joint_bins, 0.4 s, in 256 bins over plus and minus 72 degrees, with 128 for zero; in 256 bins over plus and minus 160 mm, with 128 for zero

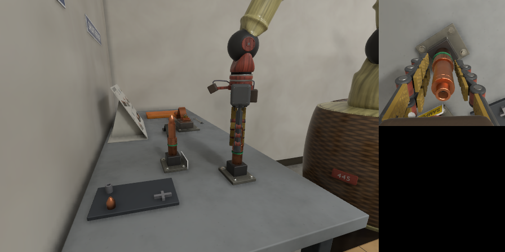R joints 27 9 39 106 -1 27 -162, 432 -208 112, -1 0 -100, 70 71 -1, 41. Torso joints 328. Base. Camera 843 177 311, -51 -82 -26, -85 53 -1

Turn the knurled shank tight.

128 128 128 128 128 128 124 78 128 128 128 128
